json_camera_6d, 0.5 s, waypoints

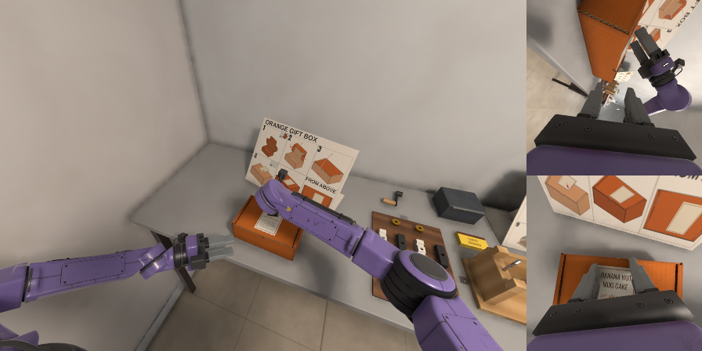R 45 107 754, 10 25 96, 98 12 -13, 52. L -103 214 634, 93 -7 36, 11 -88 -46, 40. Base. Camera 682, 0 -75 -66
{"right": {"position": [0.045, 0.107, 0.754], "rotation": [0.144, -0.962, 0.231, 0.985, 0.116, -0.129], "gripper": 0.052}, "left": {"position": [-0.103, 0.214, 0.634], "rotation": [-0.348, -0.463, 0.815, 0.107, -0.883, -0.457], "gripper": 0.040}, "base": [0.000, 0.000, 0.000]}

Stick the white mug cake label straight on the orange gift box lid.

{"right": {"position": [0.046, 0.101, 0.747], "rotation": [0.144, -0.963, 0.226, 0.985, 0.117, -0.128], "gripper": 0.052}, "left": {"position": [-0.103, 0.214, 0.634], "rotation": [-0.348, -0.464, 0.815, 0.106, -0.883, -0.457], "gripper": 0.040}, "base": [0.000, 0.000, 0.000]}
